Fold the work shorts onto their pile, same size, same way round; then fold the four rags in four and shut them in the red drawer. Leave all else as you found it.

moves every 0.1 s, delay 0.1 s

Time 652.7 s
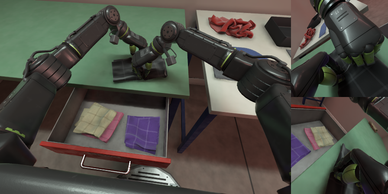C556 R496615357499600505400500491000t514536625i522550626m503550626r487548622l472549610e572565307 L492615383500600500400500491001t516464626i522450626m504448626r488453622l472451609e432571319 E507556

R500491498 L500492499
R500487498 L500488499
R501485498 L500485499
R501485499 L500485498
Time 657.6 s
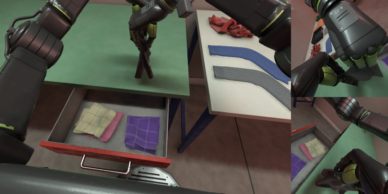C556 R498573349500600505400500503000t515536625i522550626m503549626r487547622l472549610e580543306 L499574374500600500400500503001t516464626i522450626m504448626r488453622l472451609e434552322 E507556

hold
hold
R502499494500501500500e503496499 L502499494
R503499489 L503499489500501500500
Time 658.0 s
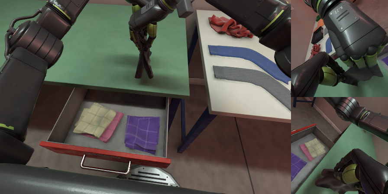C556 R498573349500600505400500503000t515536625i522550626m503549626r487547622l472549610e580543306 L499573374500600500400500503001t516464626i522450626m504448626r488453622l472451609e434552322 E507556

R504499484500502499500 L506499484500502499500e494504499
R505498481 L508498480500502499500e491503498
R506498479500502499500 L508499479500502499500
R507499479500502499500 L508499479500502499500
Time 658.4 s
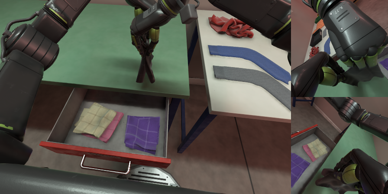C556 R500573342502600505400501506000t515536625i522550626m503549626r487547622l472549610e585541304 L502573367501600500400501506001t516464626i522450626m504448626r488453622l472451609e431553322 E507556

R507499479500502499500 L509499479500502499500
R507499480500502499500 L509499479500502499500
R508499480500502498500 L509499479500502498500
R508499480500502498500 L509499480500502498500
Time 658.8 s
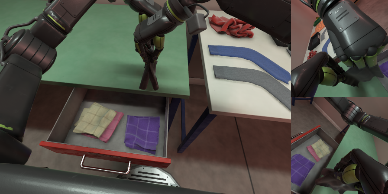C556 R503573333504600505400503509000t515536625i523550626m503549626r487547622l472549610e591541301 L506573358503600500400503509001t516464626i522450626m504448626r488453622l472451609e428556321 E507556

R508499480500502499500 L509499480499502499500
R508499480500502499500e512494492 L510499480499502499500
R509499480499501498500 L511500480500502498500
R509500480499500498500 L510500480500501498500
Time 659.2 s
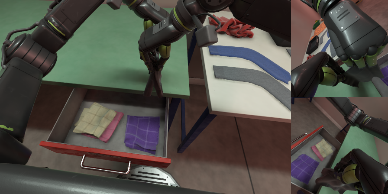C556 R507573324506600505401506512000t515536625i522550626m503549626r487547622l472549610e597539297 L511574349506600500401506512001t516464626i522450626m504448626r488453622l472451609e427559320 E507556

R509501480500500498500 L510501480499500498500
R510501479500500497500 L510502480499500497500
R511502479499500497500 L511502480500500497500
R510503480499500498500 L511503480500500498500
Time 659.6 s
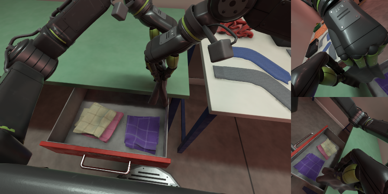C556 R512574315510599504401510512000t515536625i522550626m503549626r487547622l472549610e602538294 L515574340510600499401510512001t516464626i522450626m504448626r488453622l472451609e426562320 E507556

R511504481500500498500 L511504480500500498500
R511504481500500497500 L511504481500500497500
R512504482500500497500 L512504482499500497500
R512505482499500497500 L512505483499500498500
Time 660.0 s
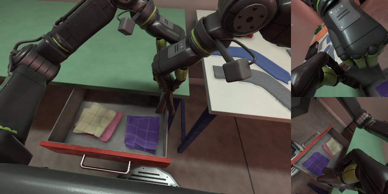C556 R516576308513599504402512512000t515536625i522550626m503549626r487547622l472549610e605538291 L520576333513599499402513512001t516464626i522450626m504448626r488453622l472451609e427565320 E507556

R513506483499500497500 L512505484500500498500
R513506484 L513505484500500497500
R515506485500500497500e512500488 L515506484500500497500
R517506485499500496500e512498487 L517507485500500497500
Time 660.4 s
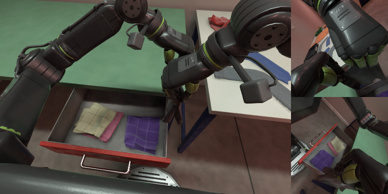C556 R524579301517598504402517512000t515536625i522550626m503549626r487547622l472549610e612539285 L527579326517599498402517512001t516464626i522450626m504448626r488453622l472451609e429569319 E507556

R518507485499500496500 L518508485500500496500
R518509486500500496500 L518509486500500496500
R514511488500500496500 L515510488500500496500
R509512491499500497500 L510512491499500497500
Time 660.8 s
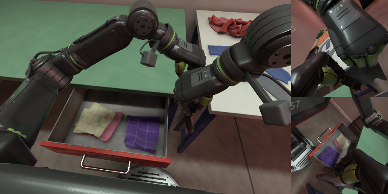C556 R531584295523597503403522512000t515536625i522550626m503549626r487547622l472549610e616540280 L535584320522597498403522512001t516464626i522450626m504448626r488453622l472451609e433573319 E507556

R504515494499500497500 L504515494499500497500
R500517496500500497500 L499518496500500497500
R498520496500500498500 L497521496e491512494
R497522497500500498500 L498522497500500498500
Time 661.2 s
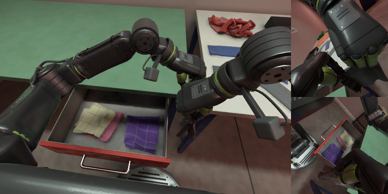C556 R533591293526596502404526511000t515536625i522550626m503549626r487547622l472549610e617543280 L536592318526597497404526512001t516464626i522450626m504448626r488453622l472451609e431579317 E507556

R496520497500500498500 L496520498500500498500
R493516498500500498500 L493517498500500498500
R486513498500500498500 L486514499500500498500
R479511499500500498500 L480512499500500498500
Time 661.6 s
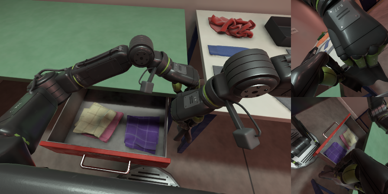C556 R531599292529596502405529511000t515536625i522550626m503549626r487547622l472549610e615546283 L534599317528596497405528511001t516464626i522450626m504448626r488453622l472451609e428583314 E507556

R476510500e476499523 L477510500500500498500
R476509500500500498500e475500523 L477509501500500498500
R477507500e475503521 L477507501500500498500
R478506500500500499500e477502518 L478506501500500498500
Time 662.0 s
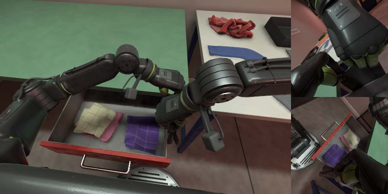C556 R521604293532595502406532511000t515536625i522550626m503549626r487547622l472549610e605548292 L525604318531595497406531511001t516464626i522449626m504448626r488453622l472451609e419587309 E507556

R479505500500500499500e477501516 L478506501
R478504500500500499500e476504516 L478505501499500499500
R479505501500500499500e476505514 L479505501
R480508501500500499500e478504512 L481508502500500499500e490500492
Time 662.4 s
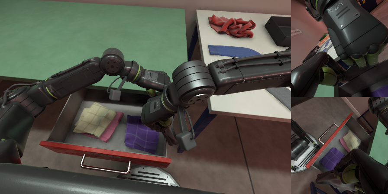C556 R512606293534594502406534511000t515536625i522550626m503549626r487547622l472549610e594549300 L515606318533594496406534511001t516464626i522449626m504448626r488453622l472451609e410589304 E507556

R482511500 L482512501500501499500e484504488
R484510501 L484510501
R491506500500500500500 L491506500500500499500
hold
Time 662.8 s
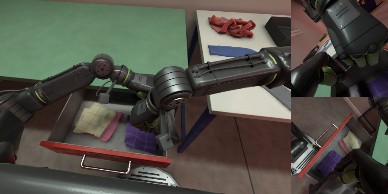C556 R505611294535594501407535511000t515536625i522550626m503549626r487547622l472549610e585550305 L508611319535594496407535511001t516464626i522449626m504448626r488453622l472451609e403588298 E507556

R501499499
hold
hold
hold
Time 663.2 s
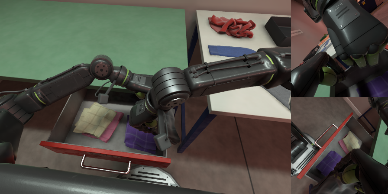C556 R505611294535594501407535511000t515536625i522550626m503549626r487547622l472549610e584551305 L508611319535594495407535511001t516464626i522449626m504448626r488453622l472451609e402589297 E507556

L500499500
hold
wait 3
R494506500 L494506500
R487513500500500499500 L488512501
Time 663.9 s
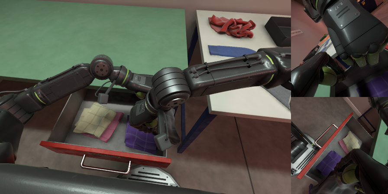C556 R504611295535594501407535511000t515536625i522550626m503549626r487547622l472549610e583552305 L508611319535594496407535511001t516464626i522449626m504448626r488453622l472451609e401589297 E507556

R487513500 L487513501
R491509500 L491509500500500499500
L496504500
hold
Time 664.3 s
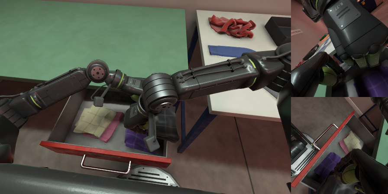C556 R500616295536593501407536511000t515536625i522550626m503549626r487547622l472549610e579554307 L503616320536593496407536511001t516464626i522449626m504448626r488453622l472451609e399590294 E507556

R501499499 L501499499
hold
hold
R498502498 L499502499
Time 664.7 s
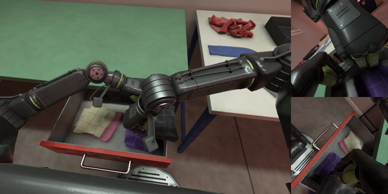C556 R500616295536593501407536511000t515536625i522550625m503549626r487547622l472549610e579554307 L503616320536593496407536511001t516464626i522449626m504448626r488453622l472451609e398590293 E507556

R496505498 L497505499
R495509499500501499500 L495509499500500499500
R494512499 L493512500
R493513499500500499500 L493514500
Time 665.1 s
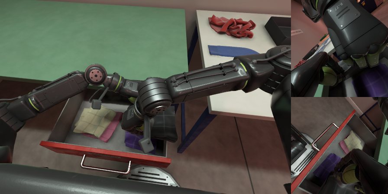C556 R498620295537593501408537512000t515536625i522550625m503549626r487547622l472549610e575557308 L501620320537593495408537511001t516464626i522449626m504448626r488453622l472451609e397591291 E507556

R493513499 L494514499
R495514498 L495514499
R496514498 L495514499
R496514499 L495514499500500499500
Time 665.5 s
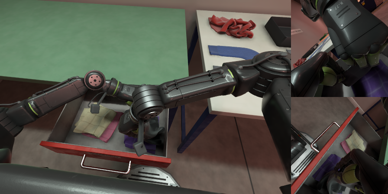C556 R495626295538593501408537511000t515536625i522550625m503549626r487547622l472549610e573560308 L498626320537593495408537511001t516464626i522449626m504448626r488453622l472451609e396592288 E507556

R495514498 L495514498
R494514498 L495513499
R494513499 L495513499
R494513499 L494513499
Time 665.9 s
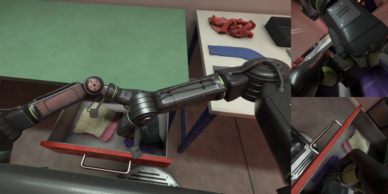C556 R492633295538593501408537511000t515536625i522550625m503549626r487547622l472549610e569566308 L496633320538593495408538511001t516464626i522449626m504448626r488453622l472451609e395595285 E507556

R493513498 L493513499
R492512499 L492512499
R491511499 L490511500
R489509500 L489510500500500501500
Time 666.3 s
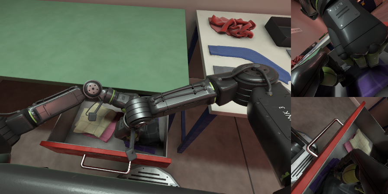C556 R489639295538593501408537511000t515536625i522550625m503549626r487547622l472549610e566569308 L492638320538593495408538511001t516464626i522449626m504448626r488453622l472451609e394596283 E507556

R489508500500500501500 L489509500
R491506500 L491506500501500502500
R494503500 L493503500
R496500499500500501500 L497500500
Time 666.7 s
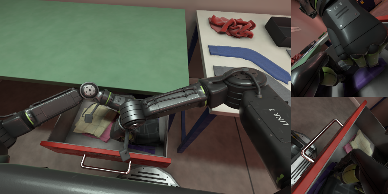C556 R484642295537593501408537511000t515536625i522550625m503549626r487547622l472549610e561572307 L487642320536593496407536511001t516464626i522449626m504448626r488453622l472451609e392595280 E507556

R499499499
hold
hold
R498499499501500502500 L498500500500500501500
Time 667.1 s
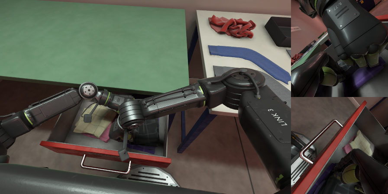C556 R484642295537593501407536511000t515536625i522550625m503549626r487547622l472549610e561572307 L487642320536593496407536511001t516464626i522449626m504448626r488453622l472451609e392595280 E507556

R495500500 L496500500500500502500
R495500500500500502500 L494500500500500502500
R495500500500500502500 L495500500501500502500
hold
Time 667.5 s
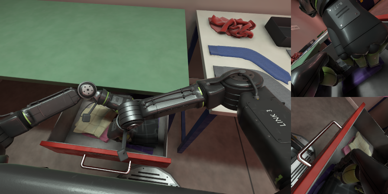C556 R482643296534594501406534511000t515536625i522550625m503549626r487547622l472549610e561573307 L485643321534594496406534511001t516464626i522449626m504448626r488453622l472451609e392595280 E507556

L500499499500501501500
hold
L501499500500500500500
hold
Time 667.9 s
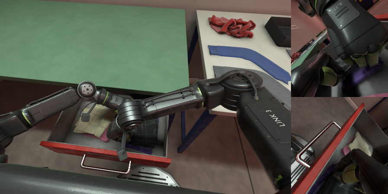C556 R481643296533594501406533511000t515536625i522550625m503549626r487547622l472549610e561573307 L484643321532594496406533511001t516464626i522449626m504448626r488453622l472451609e391594280 E507556

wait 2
R500499499501500503500t502518494i498492497m501495498r500502500l500502500 L500499499501500502500t501479492i498509496m500504497r500498500l500498501
R499499499501500505500t501506497i499503500m501506499r500507500l499507501 L499499499501500505500t500493497i499497500m500495499r500493500l498491501e498493505
R498499499501501507500t500491499i499514501m500515500r500517501l499518501 L498499500501500507500t499508499i499486501m500485500r500483500l499480501
R497500500501501509500t500486500i499515500m501517500r500518500l500520500 L497499500501500509500t499514499i500483500m500486500r500481500l500478500
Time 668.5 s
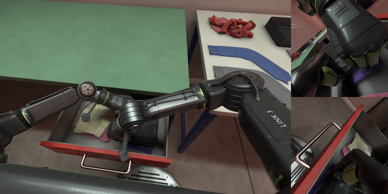C556 R481643296530595502405530511000t515537625i522551626m503550626r487549622l472552610e562574306 L484643321529596497405530512002t516464626i521449626m504446625r488451622l472448610e391593281 E507556

R497500500501500509500t500483500i499518499m501513499 L496499499501500510500t499516499i500482499m500488500r500487500l501486499
R497499500502500509500t500491500m501510499r500508499l501506499e511506496 L496499500501500510500t500509500i500487499m500493500r500491500l501493499
R496498500502500510500i500506500r500506500l501504499 L495499500501500509500t500503500i500494500r500494500l501497499
R495498500501500510500r500505500 L495498499501500509500i500499500
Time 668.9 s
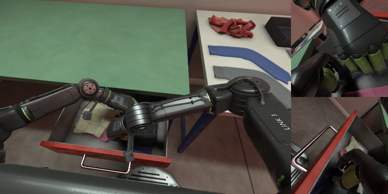C556 R479643296517598503402517512032t515522624i521570625m504568625r487567622l472571610e567577305 L482643321516599498402516512032t515478624i521430626m504431625r488432622l472428609e391590284 E507556

R495498501501500510500 L495497500501500510500
R495498501501500509500 L495497500501500510500
R496498500501500508500 L495497500501500508500
R497498500501500506500 L496498500501500505500
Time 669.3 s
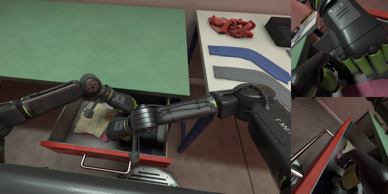C556 R475643296501600505401500512035t515522624i521571626m504571625r487572622l472573609e573582301 L478643321500600500401500512034t515478625i521429626m504429626r488428622l472426609e392588288 E507556

R498498499 L498498499501500503500
L500499499
hold
hold
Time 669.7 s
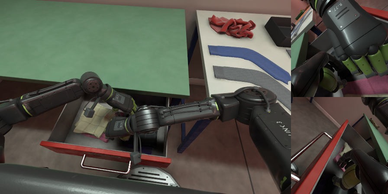C556 R474643296497600505401497512035t515522624i521571626m504571625r487572622l472573609e573583301 L477643322496600501401496512034t515478625i521429626m504429626r488428622l472426609e392587288 E507556

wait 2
R501500500
L502498498
hold
L501499499
hold
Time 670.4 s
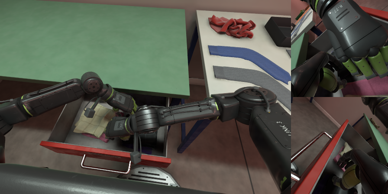C556 R474643297497600505401497512035t515522624i521571626m504571625r487572622l472573609e573583301 L477643321496600501401496512034t515478625i521429626m504429626r488428622l472426609e392588288 E507556

hold
R500493499 L500493499
R499486499 L499486499
R498478499 L498478500
R498473500 L497473500
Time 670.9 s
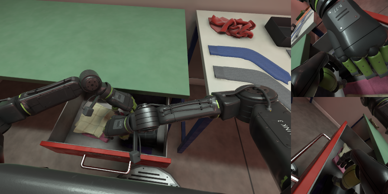C556 R474639297497600505401497512035t515522624i521571626m504571625r487572622l472573609e573582302 L477639321496600501401496512034t515478625i521429626m504429626r488428622l472426609e392587288 E507556

R499471500e498481508 L499471501
R500472500e498479508 L500471501500500499500
R500472500 L500471501
R500472500500500499500 L500472502
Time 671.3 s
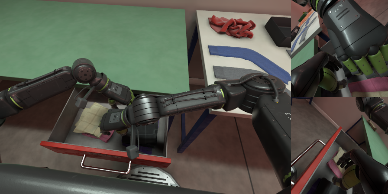C556 R473627297497600506401497512035t515522624i521571626m504571625r487572622l472573609e573574305 L476627322497600501401497512034t515478625i521429626m504429626r488428622l472426609e390582290 E507556

R500471501 L501472503499500499500
R500471501500499499500 L501471503
R501471501 L501471504500500499500
R501472501500500499500 L501471505
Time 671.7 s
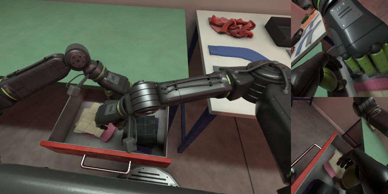C556 R473615298499600506401498512035t515522624i521571626m504571625r487572622l472573609e572566307 L476615324498600500401498512034t515478625i521429626m504429626r488428622l472426609e390578292 E507556

R501472502 L501471505500500499500
R500473502500500499500 L502472506
R501477502 L502478505
R501484501 L501484504
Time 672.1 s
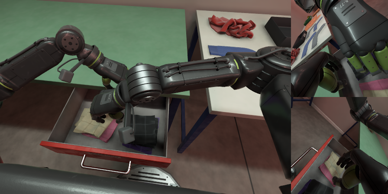C556 R473603299500600506401500512035t515522624i521571626m504571625r487572622l472573609e571558309 L476603327500600501401500512034t515478625i521429626m504429626r488428622l472426609e391575296 E507556

R501491500 L501491501
L501496500500500499500
hold
hold
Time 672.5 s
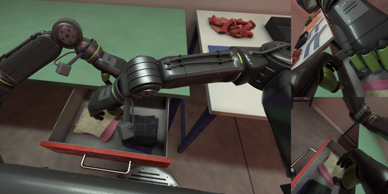C556 R473600300500600506401500512035t515522624i521571626m504571625r487572622l472573609e571555309 L476600328500600500401500512034t515478625i521429626m504429626r488428622l472426609e392573297 E507556

R505499500500503501500t500501500i500498499r500499500 L499497501500499500500
R509499502500507502500t500506499i500496499m500499500 L496494504500497500500
R514500503501511502500t500501500i500499500m500501500 L493491508500496499500
R517500504501514503500t500504500i500499500m500499500e515502495 L491489510500496499500
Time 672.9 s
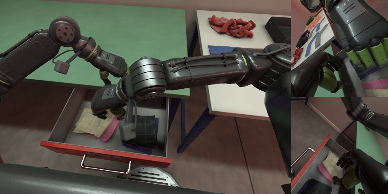C556 R476600301499600506402498522030t515525624i521569625m504571625r487571622l472573609e575556308 L474598330501600500400501508034t515478625i521429626m504429626r488428622l472426609e391572296 E507556

R518500505501515504500t500498501i500502501e517503494 L490488511500495499500
R518500506501515504500i500501500 L490489511500495499500
R518501506501515503500 L490490511500495499500
R518500506501515503500 L490489511500495499500
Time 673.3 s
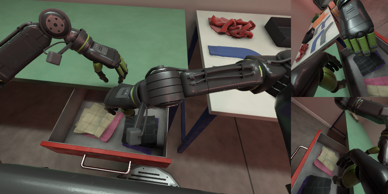C556 R482601303495600508409493541031t515524625i521570625m504570625r487571622l472573609e581558306 L470595334503600500400503502034t515478625i521429626m504429626r488428622l472426609e389571295 E507556

R518501506501515503500 L490489510500495499500
R518501506501515503500 L489490510500494499500
R518501506501515503500 L489490510500494499500
R518501507501515503500 L489490510501495498500
